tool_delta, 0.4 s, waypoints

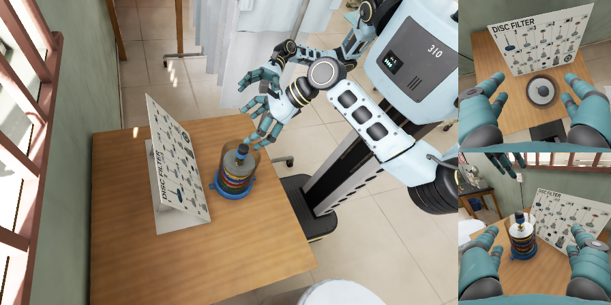R 173 549 650, -48 29 -83, -86 0 50, 110, tips 19 -63 131, 19 63 131, -19 63 131, -19 -63 131. L 123 468 417, -56 83 -1, -2 0 100, 91, tips 18 53 131, 19 -54 131, -19 -54 131, -19 53 131. Base. Camera 848, 11 81 57, 99 -13 0

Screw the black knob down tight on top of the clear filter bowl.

done
